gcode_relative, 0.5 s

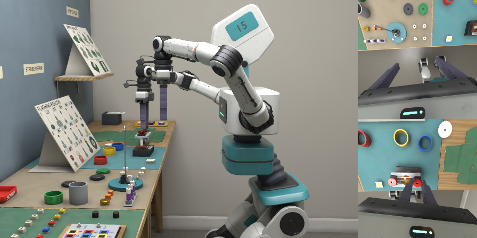R 481 -235 124, 0 0 -100, -26 -97 0, 29. L 397 193 242, 0 0 -100, 0 -100 0, 128. Base. Camera 414 1798 476, -5 -99 -15, -100 5 0

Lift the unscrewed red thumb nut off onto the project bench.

T1 G91 G1 X-0.9 Y-0.2 Z10.7 A-0.2 B-0.1 C26.1 S1.5
